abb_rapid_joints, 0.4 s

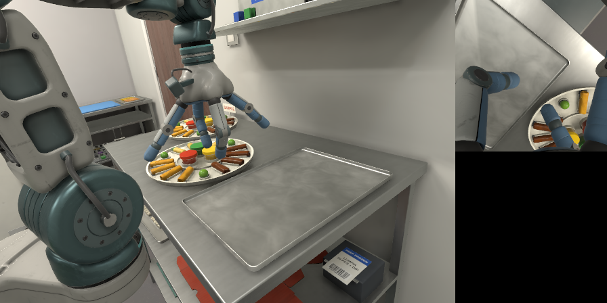R joints 47 -66 -14 115 -1 79 -61, 417 -36 144, 1 1 -100, 16 99 1, 50, tips 0 -35 158, 124 0 138, 0 34 158, -124 0 138. Torso joints 469. Base. Camera 187 -472 320, 48 80 -37, 82 -56 -14
MoveAbsJ [47.4,-66.4,-14.3,115.1,-1.0,78.9,-61.0], vmax, fine, tool0;
g_MoveTo 49.9;
Set_thumb [0.0,-34.7,157.6];
Set_index [124.1,0.0,138.1];
Set_middle [0.0,34.2,157.7];
Set_ring [-123.9,0.0,137.8];
Set_torso [468.9];
Set_base [0.0,0.0,0.0];

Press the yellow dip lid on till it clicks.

MoveAbsJ [48.5,-66.2,-15.2,115.7,-0.4,79.5,-62.9], vmax, fine, tool0;
Set_index [124.0,0.0,138.3];
Set_middle [0.0,34.3,158.0];
Set_ring [-123.9,0.0,137.7];
